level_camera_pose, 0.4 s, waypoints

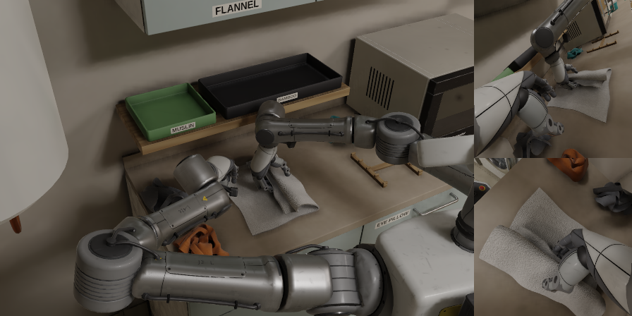R 120 957 1141, 52 82 24, -74 57 -34, 43, tips 13 17 135, 24 77 136, 7 76 135, -11 77 131. L -35 845 972, 8 97 24, -30 26 -92, 59, tips 12 -13 134, 25 -89 136, 7 -89 135, -12 -89 131. Base. Camera 996, 0 61 80, 100 1 0
R530739535552582524426557466043t500500500i500500500m500500500r500500500 L491711493508597524470526408059t500500500i500500500m500500500r500500500 B500500500

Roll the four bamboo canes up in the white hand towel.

R527740533545587521421549464031t502513499i500501500
